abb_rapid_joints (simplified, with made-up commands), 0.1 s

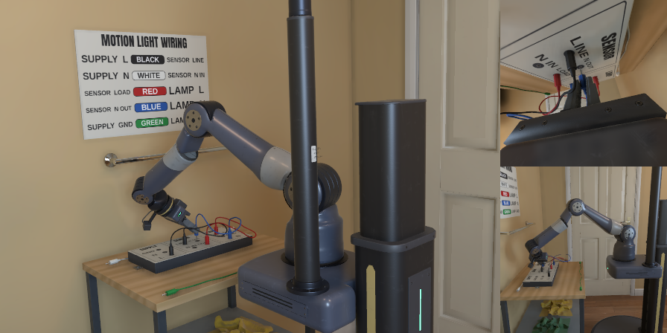R joints -14 67 58 -44 78 128, 610 -17 77, -7 -72 -69, 100 -9 0, 13. Torso joints 486. Base. Camera -751 886 516, 75 -64 -15, -65 -76 -4
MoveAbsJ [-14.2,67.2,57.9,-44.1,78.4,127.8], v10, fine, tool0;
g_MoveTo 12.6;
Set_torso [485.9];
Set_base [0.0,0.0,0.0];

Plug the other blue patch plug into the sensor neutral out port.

MoveAbsJ [-14.0,67.5,58.0,-44.3,78.1,128.0], v20, fine, tool0;
g_MoveTo 0.0;
